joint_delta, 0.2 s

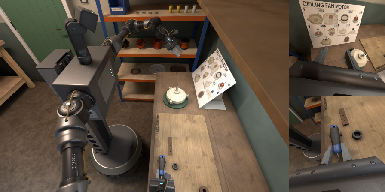R joints 89 70 -116 93 -38 43 -147, 457 -375 836, 1 77 -64, 100 -1 0, 26. L joints 104 77 -87 115 -53 -3 -74, 576 406 1078, 71 -34 -62, -42 -91 1, 56. Torso joints 680. Base. Camera 421 -573 1628, -10 68 -73, 99 10 -4

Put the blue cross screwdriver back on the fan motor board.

R492497499495506500498474 B500500500
